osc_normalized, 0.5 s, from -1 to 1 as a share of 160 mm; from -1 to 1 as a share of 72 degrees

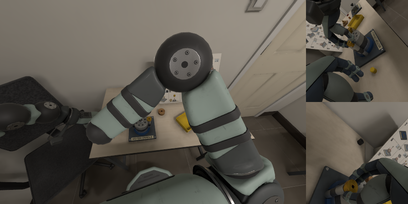R 400 10 105, 1 0 -100, 83 -55 1, 18, tips 13 23 104, 21 53 105, 6 54 105, -8 36 47. L 402 164 110, -1 0 -100, -18 98 0, 31, tips 13 -17 104, 20 -61 106, 5 -61 105, -8 -33 55. Base. Head -16 51. Camera 127 -19 562, 61 -18 -78, -28 -96 0

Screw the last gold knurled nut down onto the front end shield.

[0.001, 0.005, -0.002, -0.002, 0.001, 0.181, 0.48, -0.007, -0.078, 0.020, 0.007, 0.042, 0.010, 0.006, 0.046, 0.014, 0.000, 0.000, 0.000, 0.000, 0.000, 0.000, 0.000, 0.000, 0.000, 0.24, 0.000, 0.000, 0.000, 0.000, 0.000, 0.000, 0.000, 0.000, 0.000, 0.000, 0.000, 0.000, 0.000, 0.000, 0.000, 0.000, 0.000]
